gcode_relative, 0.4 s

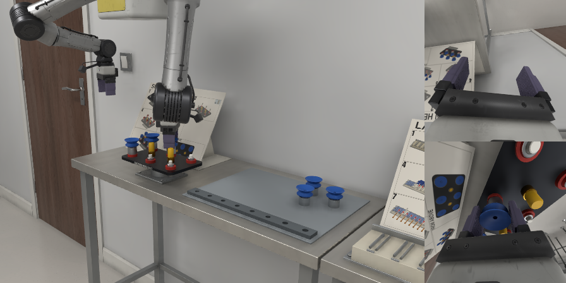R 108 28 103, 0 0 -100, -57 -82 0, 49. L 23 475 231, 0 0 -100, 0 100 0, 94. Base. Camera -477 -1253 489, 49 83 -26, 86 -50 1

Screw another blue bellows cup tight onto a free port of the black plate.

T1 G91 G1 X0.4 Y0.2 Z-0.3 A0.3 B0.2 C-50.8 S39.4
